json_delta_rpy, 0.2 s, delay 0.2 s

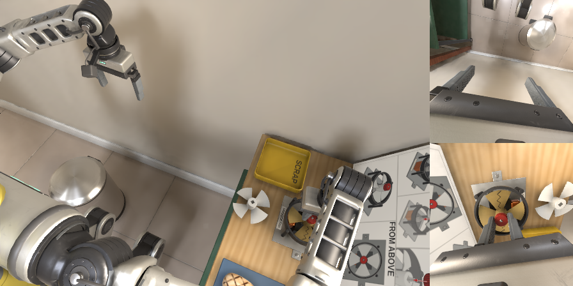R 366 -572 86, 0 0 -100, -14 99 0, 27. L 439 24 226, 0 0 -100, 0 100 0, 110. Base. Camera 73 -409 749, 50 20 -84, 41 -91 2

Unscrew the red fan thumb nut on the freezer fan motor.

{"right": {"position": {"x": -0.3, "y": -0.8, "z": 0.1}, "rotation": {"roll": 0.0, "pitch": 0.0, "yaw": 23.6}, "grip": 0.15}}
